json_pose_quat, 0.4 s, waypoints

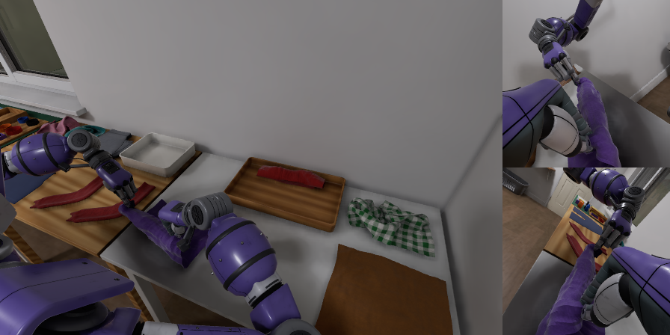R 390 -79 901, 5 24 -97, 17 96 24, 0, tips 10 40 124, 18 47 124, 7 45 63, -10 43 55. L 427 121 902, -5 -24 -97, 17 95 -25, 0, tips 10 -40 125, 17 -49 125, 6 -45 63, -10 -43 56. Base. Camera 71 -467 1468, 72 34 -61, 41 -91 -3
{"right": {"position": [0.390, -0.079, 0.901], "rotation": [0.013, 0.087, 0.989, 0.121], "gripper": 0.000, "thumb": [0.010, 0.040, 0.124], "index": [0.018, 0.047, 0.124], "middle": [0.007, 0.045, 0.063], "ring": [-0.010, 0.043, 0.055]}, "left": {"position": [0.427, 0.121, 0.902], "rotation": [0.013, -0.089, -0.988, 0.123], "gripper": 0.000, "thumb": [0.010, -0.040, 0.125], "index": [0.017, -0.049, 0.125], "middle": [0.006, -0.045, 0.063], "ring": [-0.010, -0.043, 0.056]}, "base": [0.000, 0.000, 0.000]}

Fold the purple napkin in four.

{"right": {"position": [0.414, -0.077, 0.890], "rotation": [0.014, 0.099, 0.987, 0.122], "thumb": [0.018, 0.066, 0.112], "index": [0.022, 0.023, 0.111], "middle": [0.007, 0.044, 0.063], "ring": [-0.010, 0.042, 0.056]}, "left": {"position": [0.456, 0.123, 0.892], "rotation": [0.010, -0.098, -0.987, 0.123], "thumb": [0.018, -0.069, 0.112], "index": [0.022, -0.023, 0.111], "middle": [0.006, -0.044, 0.063], "ring": [-0.011, -0.043, 0.055]}}
